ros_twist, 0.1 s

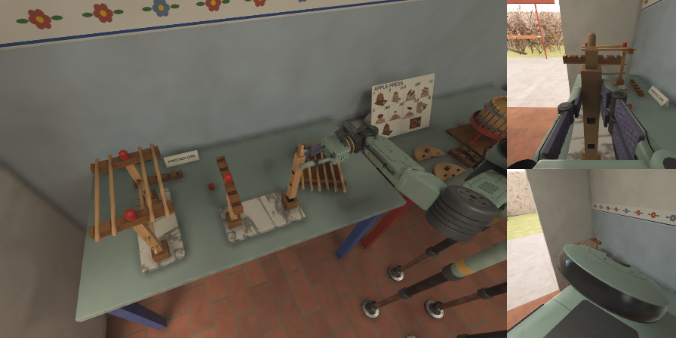R 669 381 1025, 36 93 -12, 93 -36 0, 25. Base. Camera 396 844 1590, 48 -43 -76, -66 -75 0

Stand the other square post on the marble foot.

twist: {linear: {x: 0.000, y: 0.000, z: -0.023}, angular: {x: 0.00, y: 0.00, z: 0.00}}
gripper: {position: 0.015}
cmd_vel: {linear: {x: 0.000, y: 0.000}, angular: {z: 0.00}}
